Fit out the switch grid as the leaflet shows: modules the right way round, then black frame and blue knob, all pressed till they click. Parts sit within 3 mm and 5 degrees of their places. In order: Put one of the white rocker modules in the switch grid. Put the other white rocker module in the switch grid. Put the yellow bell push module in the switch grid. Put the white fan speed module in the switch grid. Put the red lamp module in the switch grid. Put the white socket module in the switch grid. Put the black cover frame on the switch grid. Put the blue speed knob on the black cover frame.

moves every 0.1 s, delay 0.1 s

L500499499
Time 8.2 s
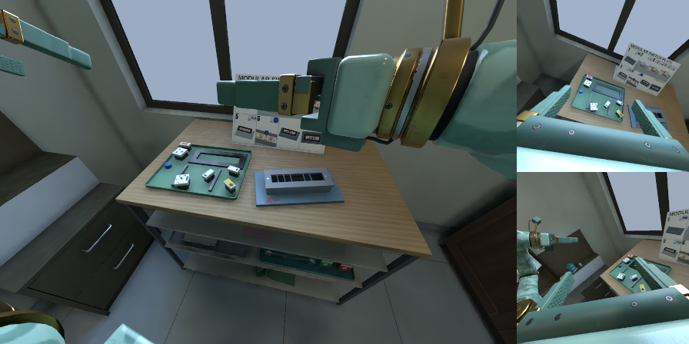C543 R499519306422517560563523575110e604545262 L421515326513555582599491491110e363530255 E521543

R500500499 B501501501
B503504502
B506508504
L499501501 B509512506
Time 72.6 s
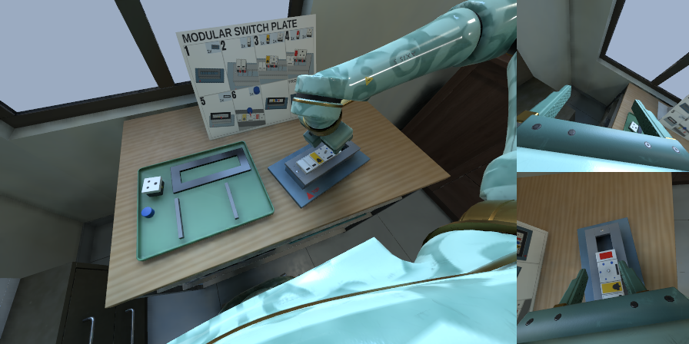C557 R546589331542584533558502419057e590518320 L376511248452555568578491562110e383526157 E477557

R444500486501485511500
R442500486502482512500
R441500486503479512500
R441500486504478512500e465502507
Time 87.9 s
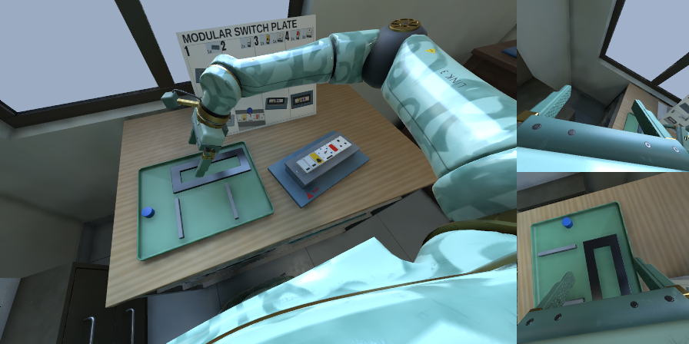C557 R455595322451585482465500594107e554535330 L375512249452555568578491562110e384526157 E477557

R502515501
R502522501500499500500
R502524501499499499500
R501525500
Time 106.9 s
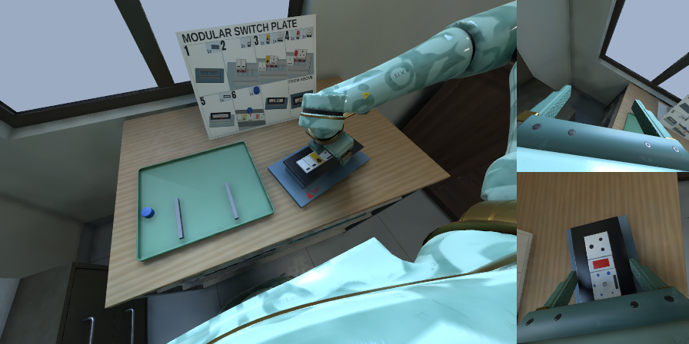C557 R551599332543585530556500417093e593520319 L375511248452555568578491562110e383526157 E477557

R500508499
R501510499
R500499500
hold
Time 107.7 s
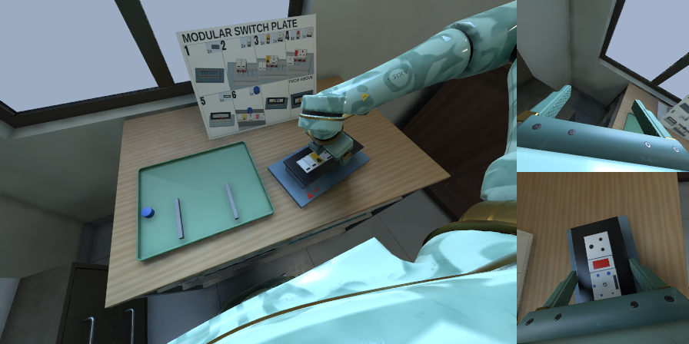C557 R552599332544585530556501417093e592520319 L376511248452555568578491562110e383526157 E477557

R500499499500500500515
hold
hold
R500500499
hold
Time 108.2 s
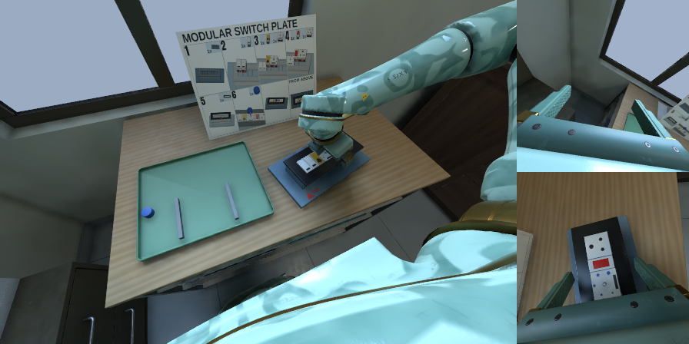C557 R551599332544585530556501417108e592520319 L376511248452555568578491562110e383526157 E477557

hold
R497490498
R492480495
R480475490498498502500
R467476485495494505500
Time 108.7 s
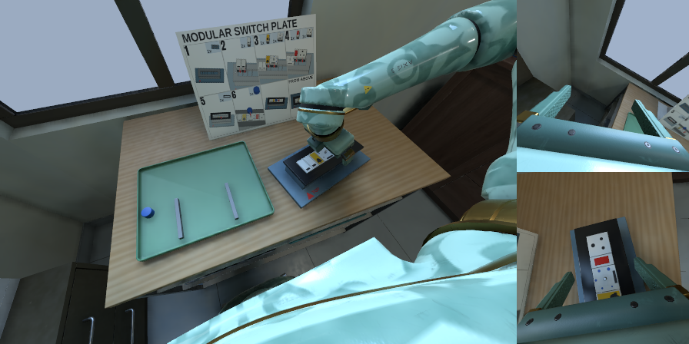C557 R549594331543585530556501417108e592518319 L376511248452555568578491562110e383526157 E477557

R455485483491488510500
R449496481486481516494
R450501482484476519500
R454502483485472520488e508514500
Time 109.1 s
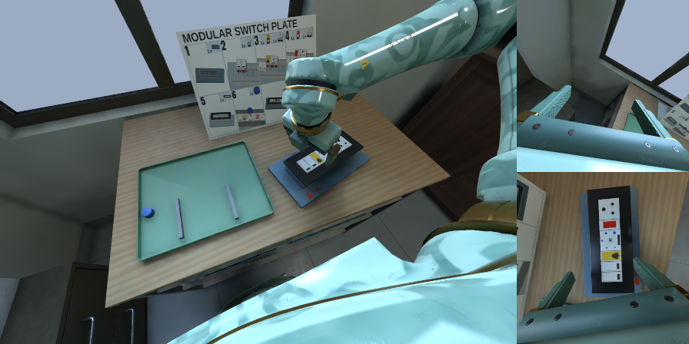C557 R530588323522595523573500431102e586517322 L376511248452555568578491562110e384526157 E477557

R457501485488469520500e510515499
R459501485491468521490e510516498
R461500486494469521500
R461499485497468521490
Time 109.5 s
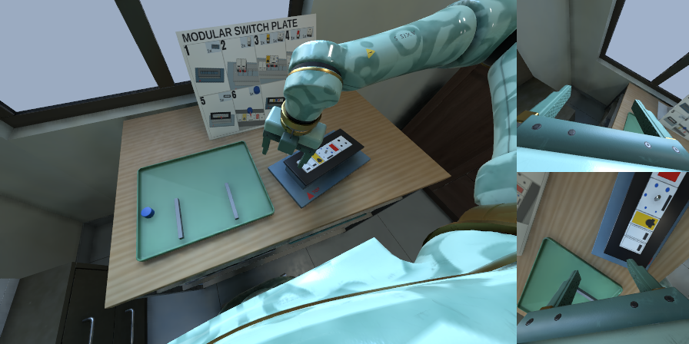C557 R512589317487599510594515468084e589523322 L376511248452555568578491562110e384526157 E477557

R461499486500468522500
R460498486503468522488
R459498485507468519500
R458498485510468516488e481507509
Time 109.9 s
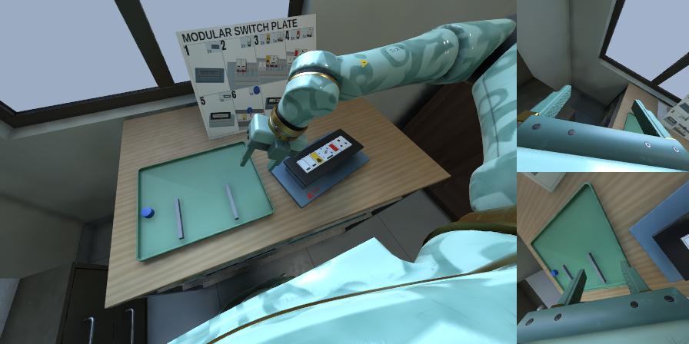C557 R495588311457590498590542513062e590530322 L376511248452555568578491562110e383526157 E477557

R457499485514467511500e469501512
R458500485517467507493e459496513
R458500484519467505500e452493511
R459500485520468504497e451491508
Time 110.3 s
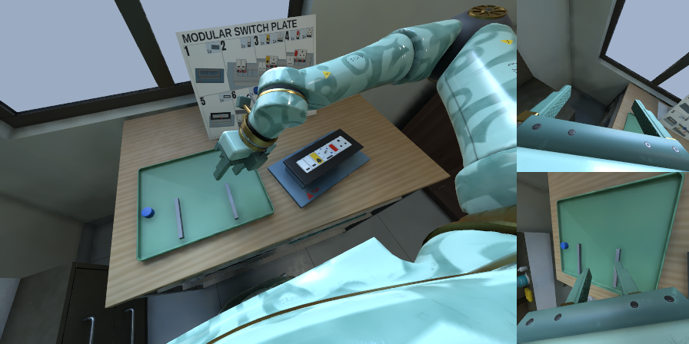C557 R477588304448585493566545561043e577531327 L375511248452555568578491562110e383526157 E477557

R459500486520468504500e452489505
R458500485520468503500
R456500485520468503500
R452500483520469503500
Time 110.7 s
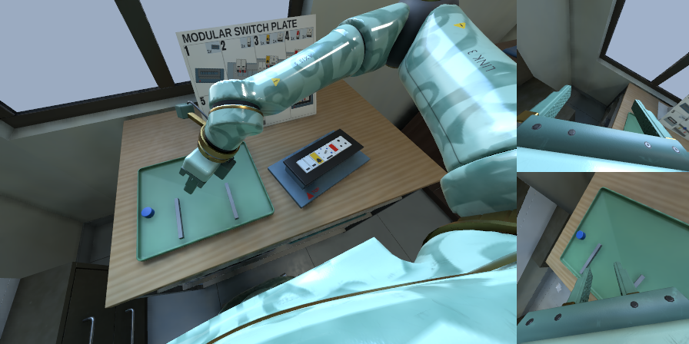C557 R459588298448585493527524593040e556526329 L375511248452555568578491562110e383526157 E477557

R451501483517474503500
R450504482513479502500
R455512485508487502500e454504486
R463520488504493501500
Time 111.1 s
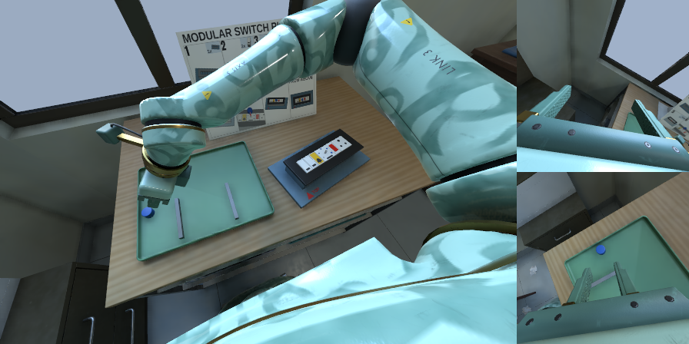C557 R438590291448585493492503600040e533524325 L375511248452555568578491562110e384526157 E477557

R477521493502498501500
R488518497501500501500
R496511500
hold
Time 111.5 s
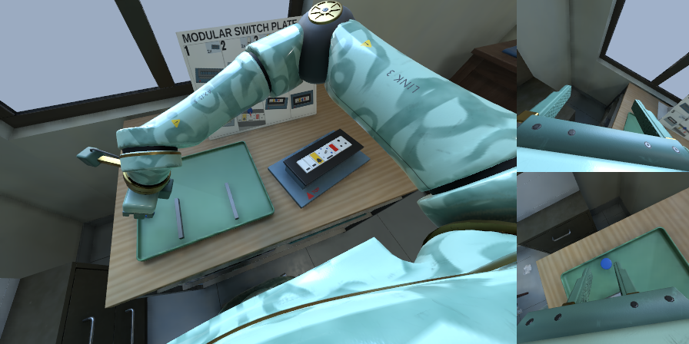C557 R430598288447585493488500599040e521528321 L376511248452555568578491562110e384526157 E477557

hold
hold
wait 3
R498509501
R496517502
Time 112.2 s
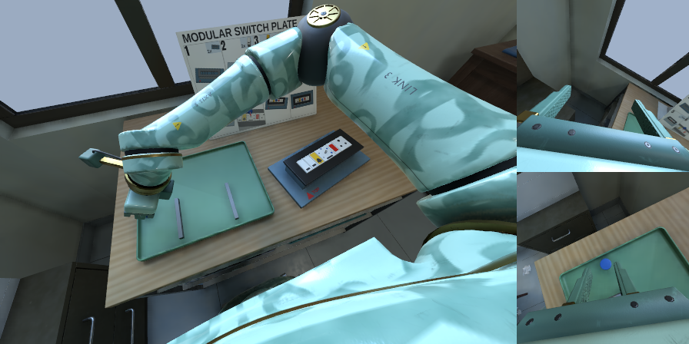C557 R430598288447585494488500599040e521529321 L375511248452555568578491562110e384526157 E477557

R493522501
R490522500
R490518499
R493511500
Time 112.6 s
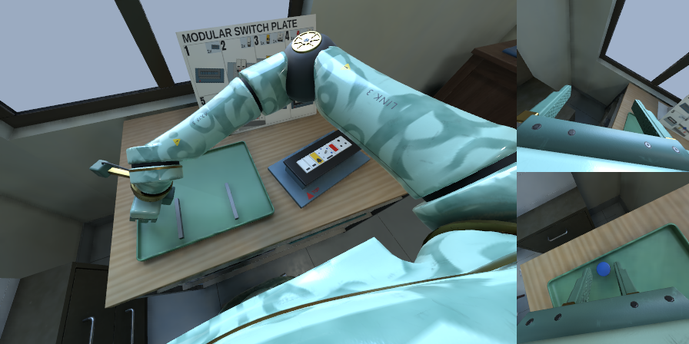C557 R427607289447585493488500599040e518536319 L375511248452555568578491562110e384526157 E477557

R497505500
R499501500
hold
hold
R501500500500500500460
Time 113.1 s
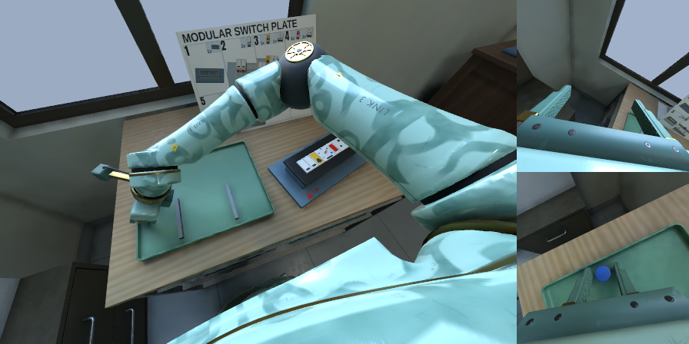C557 R425610289447585494488500599040e516538318 L375511248452555568578491562110e384526157 E477557

hold
hold
R500499499
hold
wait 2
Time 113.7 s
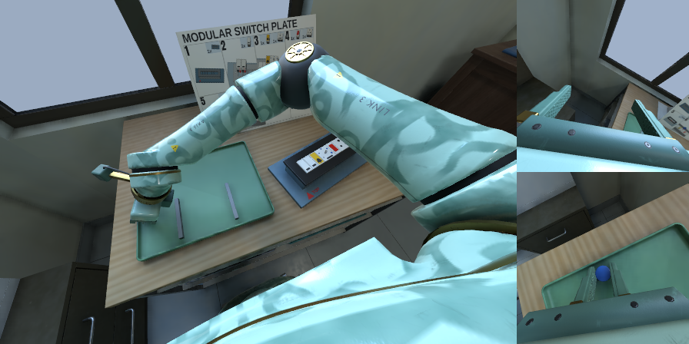C557 R425610289447585494488500599025e516538318 L376511248452555568578491562110e384526157 E477557

R500489500
R500476500
R501463500
R505455500
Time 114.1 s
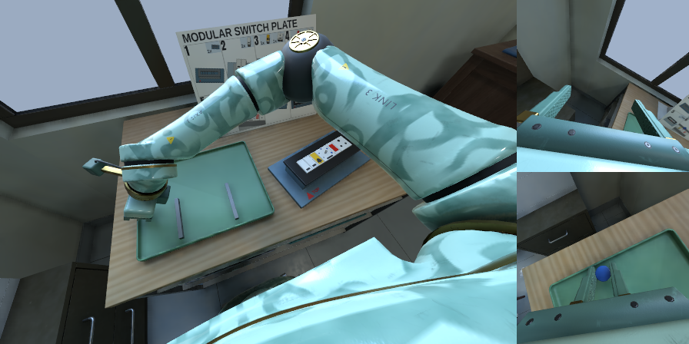C557 R425604289447585494488500599025e517535319 L375511248452555568578491562110e384526157 E477557

R516456504500501499500
R529462509499502499500e529470510
R542476514499503500500
R550490516499504500500
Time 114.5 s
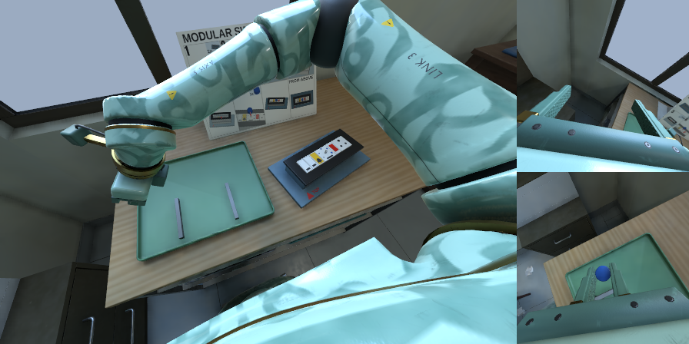C557 R431588291447585494490500599025e524523322 L375511249452555568578491562110e384526157 E477557

R553499517498505499500
R554501518498506498500
R554501518500507498500
R554501517501508498500e552493501
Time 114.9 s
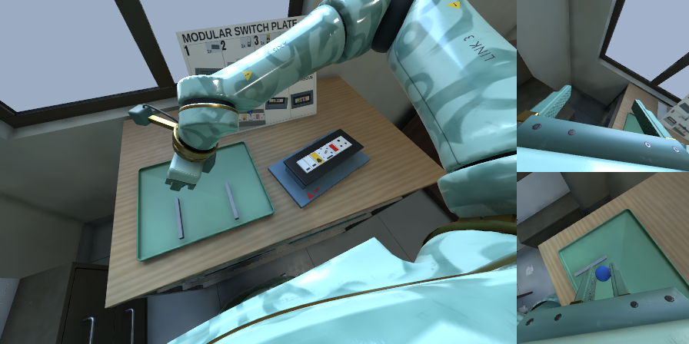C557 R455585299447585497498502600025e546520327 L375511248452555568578491562110e384526157 E477557

R554501517501509498500e552494497
R554501518501509499500e555497493
R555501518501509499500
R555501518501509498500
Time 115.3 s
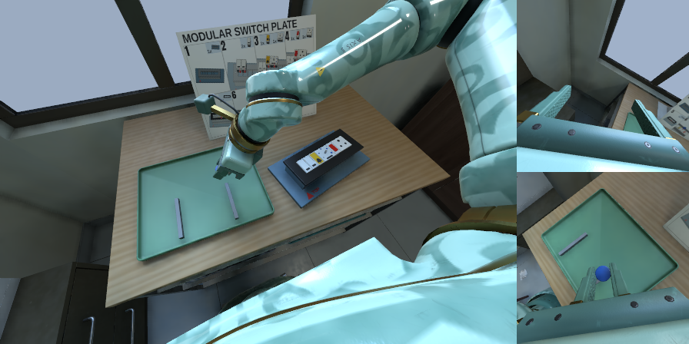C557 R478585307448585505511500599025e569518327 L375512249452555568578491562110e384526157 E477557

R555501518501509494500
R555501518500509491500
R556502518498509489500e543497476
R556502518498509490500
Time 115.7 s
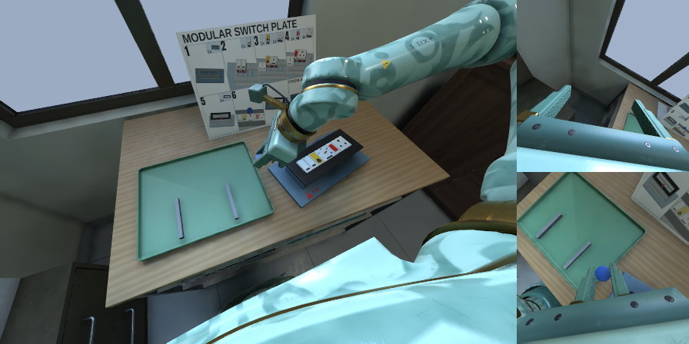C557 R501586315456589512524498597025e593519319 L375512249452555568578491562110e384526157 E477557

R555500518498508494500
R555501518499507498500
R553501517501506506500e555540445
R550501516503504511500
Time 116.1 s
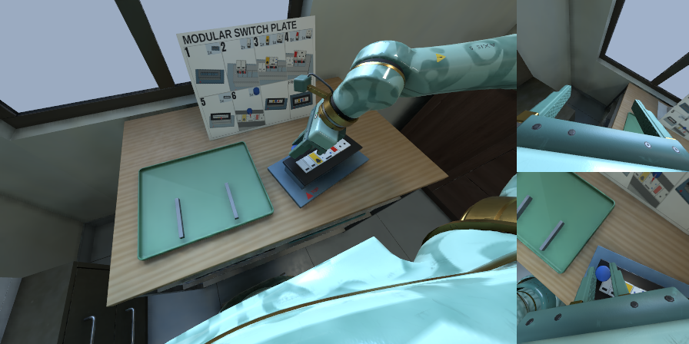C557 R521586322463592514533499594025e613525305 L375512249452555568578491562110e384526157 E477557

R548503515503503510500
R543507515503502507500
R529513510
R515515505
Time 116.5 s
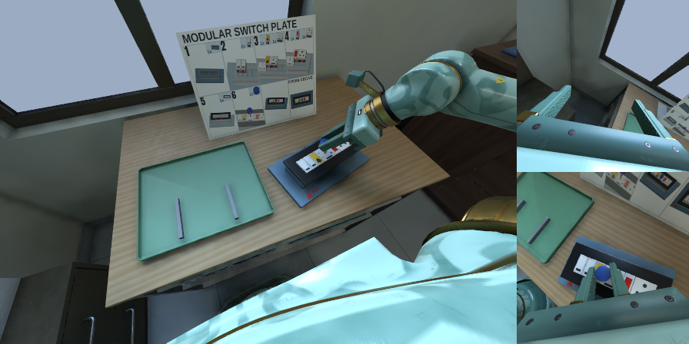C557 R543588329450584520538500593025e630542279 L375511249452555568578491562110e383526157 E477557

R505511501
hold
hold
hold
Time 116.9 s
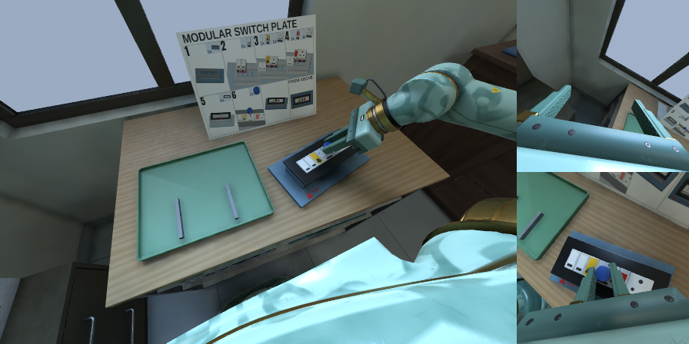C557 R545591329451585520538500593025e631543276 L375512249452555568578491562110e383526157 E477557

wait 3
R501500500
R501501501
R501503501
R501504501
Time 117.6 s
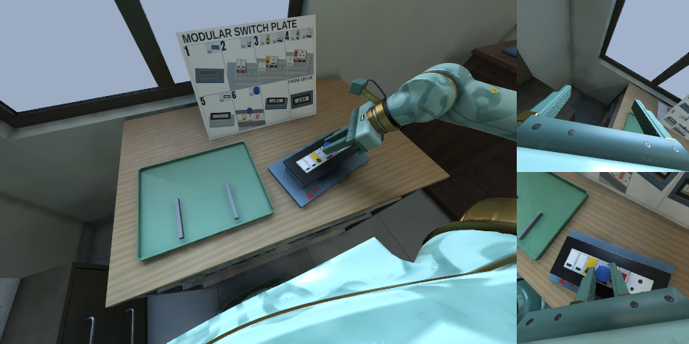C557 R545592330451585520538500593025e631543276 L375512249452555568578491562110e383526157 E477557

R500505500
R500505500
R500505500
R500505500
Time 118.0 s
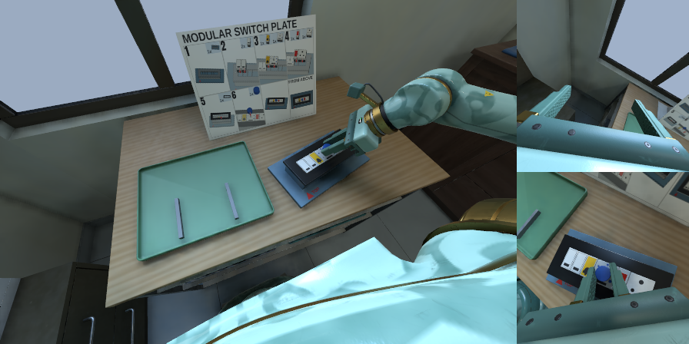C557 R545594330451585520537500593025e631543276 L375512249452555568578491562110e383526157 E477557

R500507500
R500506500
R501505500
R501507500
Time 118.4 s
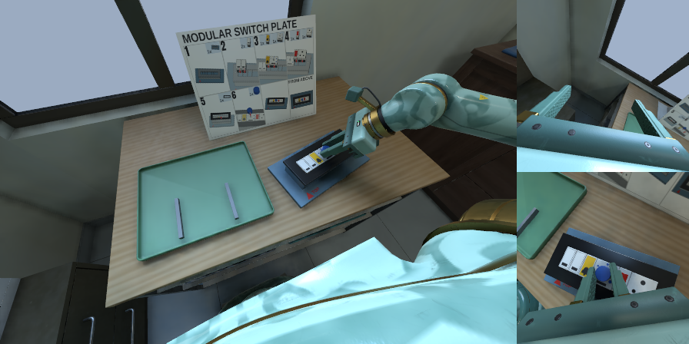C557 R545596330451585520538500593025e631543276 L375512249452555568578491562110e383526157 E477557

R501509500
R501511500
R500501501500500500500
R501500501499500499500
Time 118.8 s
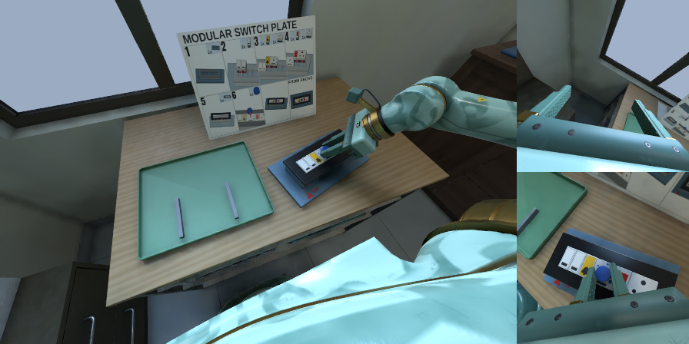C557 R545596330450584521537499593025e631543276 L375512249452555568578491562110e384526158 E477557

hold
hold
hold
hold
R500500500
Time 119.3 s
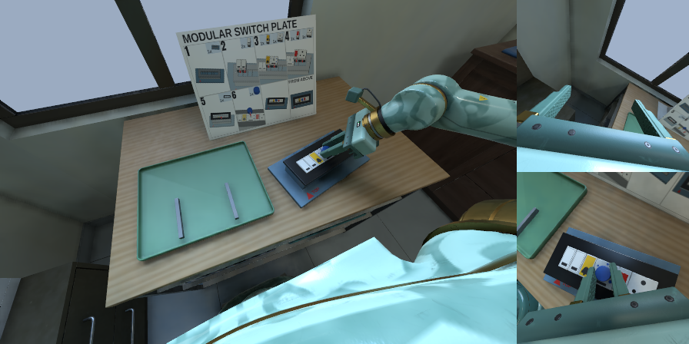C557 R545596330450584520537500593025e631543276 L375512249452555568578491562110e384526157 E477557

hold
hold
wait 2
R500500500500500500517
hold
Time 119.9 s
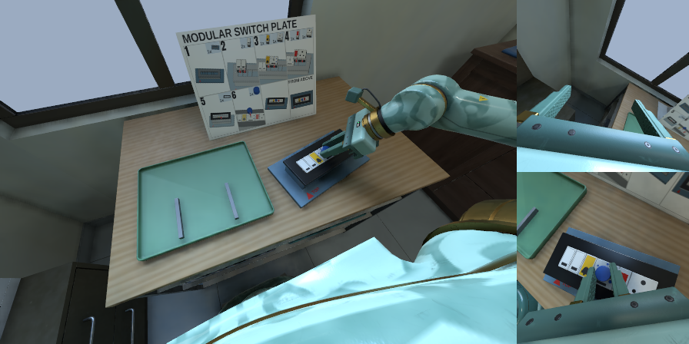C557 R545596330451585521537499593025e631543276 L375512249452555568578491562110e383526157 E477557

hold
hold
hold
hold
R500489500499500500500
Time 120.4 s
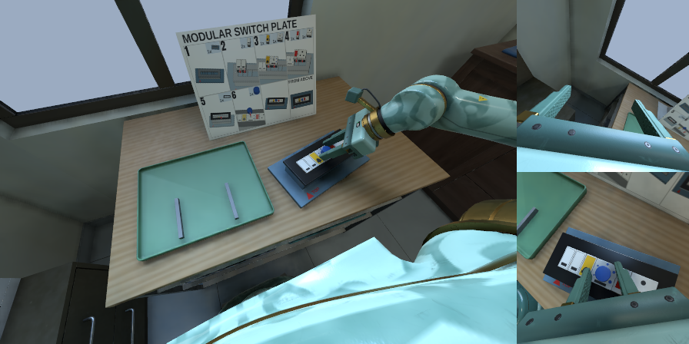C557 R545596330451585521538499593042e631543276 L375512249452555568578491562110e383526157 E477557

R497478499499500500507
R484471495
R469471491500500499505
R456475489
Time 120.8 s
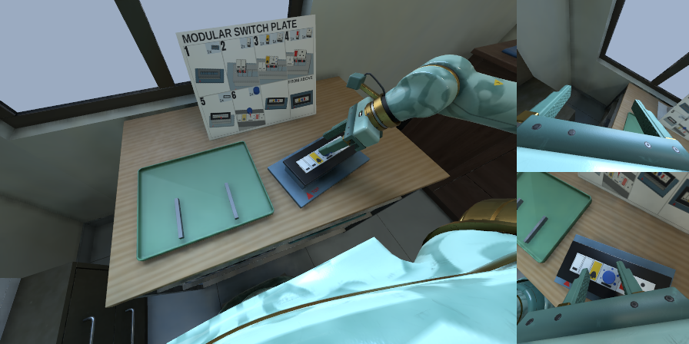C557 R540587329451585520538500593054e630541278 L375511249452555568578491562110e383526157 E477557

R450482487500500500504
R450485486
R454487487e467470543
R466490491e471475531
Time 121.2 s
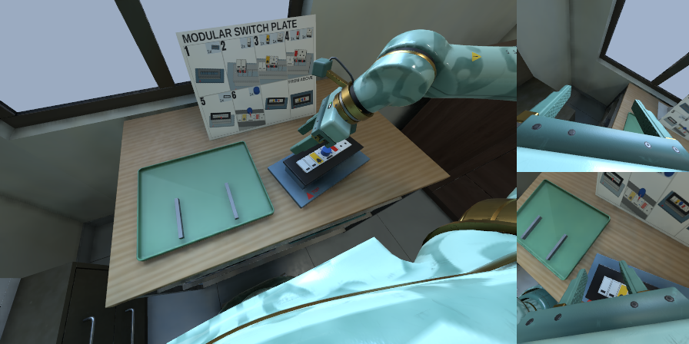C557 R520579323452585520538500593058e620530298 L375512249452555568578491562110e383526157 E477557

R477493494
R489496497
R497498499500500501503
hold
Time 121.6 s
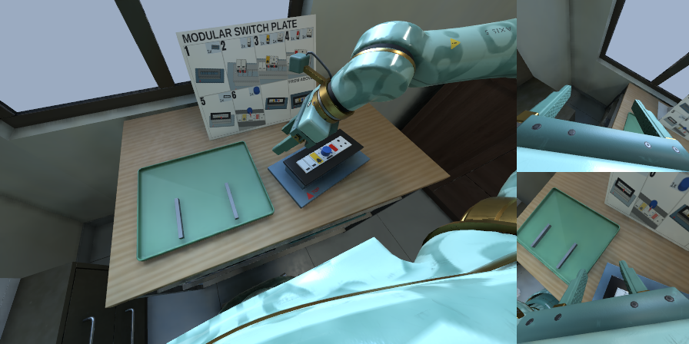C557 R512576321451585520538500593058e610523307 L375512249452555568578491562110e384526157 E477557

hold
hold
hold
hold
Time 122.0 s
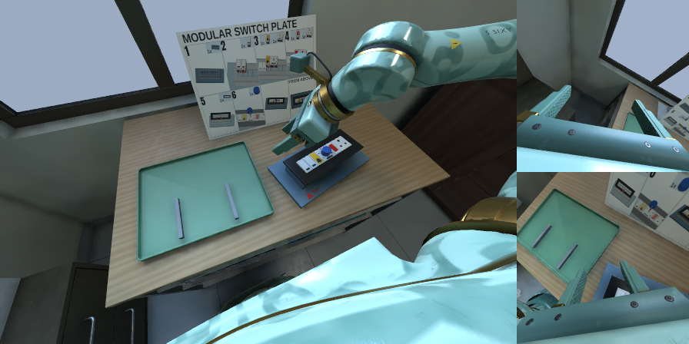C557 R511576321451585520538500593061e610523307 L375512249452555568578491562110e383526157 E477557

hold
hold
hold
hold
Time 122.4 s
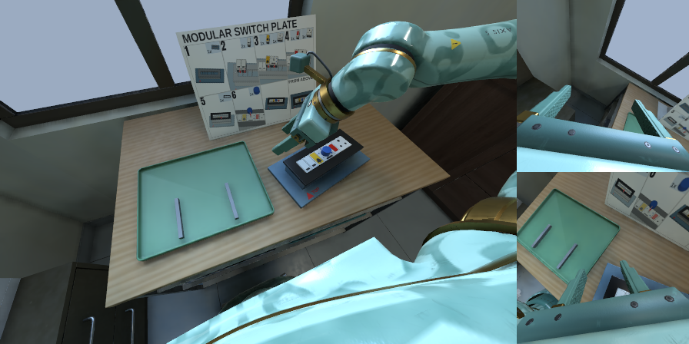C557 R511576321451585520538500593061e610523307 L375512249452555568578491562110e383526157 E477557

done
